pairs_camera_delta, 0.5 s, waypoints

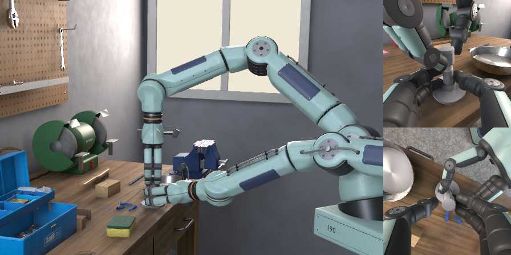R -125 158 1937, -2 99 16, 9 16 -98, 34, tips 0 -29 177, 15 27 178, -15 28 178. L -120 214 1938, -72 14 68, 67 -12 73, 15, tips 0 21 177, 15 -15 177, -15 -19 177. Camera 573, 2 -99 -17

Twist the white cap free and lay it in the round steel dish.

R: position x=+1 y=+0 z=+0 rotation rx=-0.9 ry=+49.4 rz=+8.3 grip=+1 thumb thumb_x=+0 thumb_y=+0 thumb_z=+0 index index_x=+0 index_y=+0 index_z=+0 middle middle_x=+0 middle_y=+0 middle_z=+0 | L: position x=+0 y=+0 z=+0 rotation rx=+0.1 ry=+0.0 rz=+0.0 grip=-15 thumb thumb_x=+0 thumb_y=-27 thumb_z=-12 index index_x=+0 index_y=+20 index_z=-10 middle middle_x=+0 middle_y=+24 middle_z=-10
